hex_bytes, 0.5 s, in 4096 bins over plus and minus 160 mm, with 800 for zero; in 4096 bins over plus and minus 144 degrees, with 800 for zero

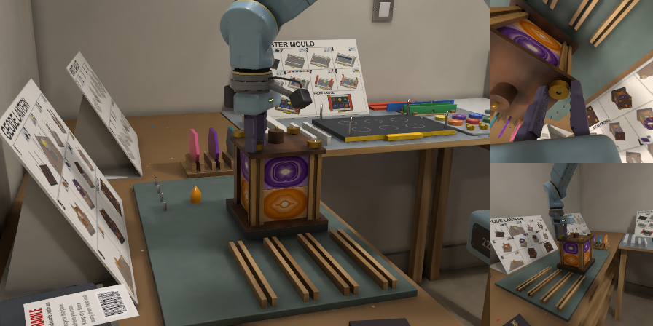R 12 224 854, 0 100 1, -42 1 -91, 30. Base. Camera 406, 0 29 96, 100 0 0

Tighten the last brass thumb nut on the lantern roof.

8A47958047FE80248396E800800800
